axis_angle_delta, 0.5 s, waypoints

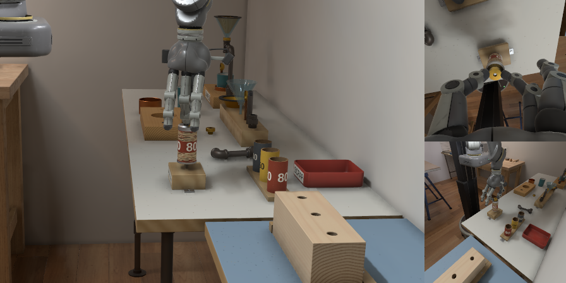R 466 -262 990, 0 0 -100, -40 -92 0, 23, tips 0 -24 175, 30 94 176, 0 22 178, -30 94 176. Camera 56 -1859 1330, 28 93 -24, 96 -28 3

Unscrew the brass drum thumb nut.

position: 0.0 0.0 0.1; rotation: 0.00 0.00 1.00 61.0; gripper: 0.8; thumb: 0.0 1.8 -0.7; index: 0.0 0.0 0.0; middle: 0.0 -2.7 -1.2; ring: 0.0 0.0 0.0
